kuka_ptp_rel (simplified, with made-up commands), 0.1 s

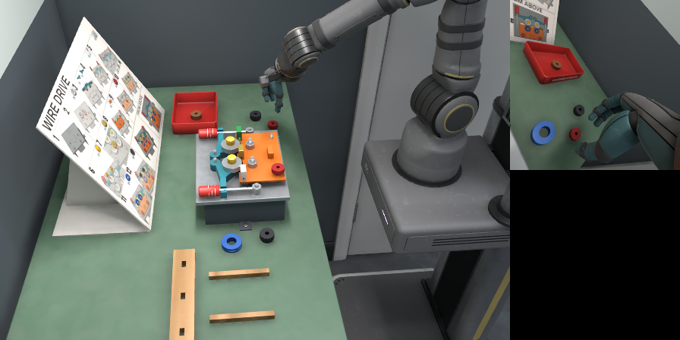R joints -13 -3 -26 130 -50 45 94, 382 -165 919, -1 1 -100, 28 -96 -1, 36, tips 13 15 104, 20 64 105, 5 63 105. Torso joints 484. Base. Camera 507 832 1583, -6 -75 -66, -100 8 0

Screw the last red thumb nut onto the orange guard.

PTP_REL {A1 0.83, A2 2.17, A3 -0.68, A4 0.91, A5 -2.91, A6 -4.03, A7 1.94}
